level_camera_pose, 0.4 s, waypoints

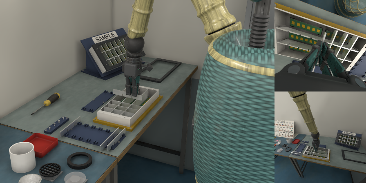R -10 698 1508, -3 100 1, -41 0 -91, 3. Base. Camera 790, 1 42 91, 100 -2 0
R497675627497600501459500409003 B500500500

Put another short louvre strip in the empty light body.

R498675627498600501459500409000
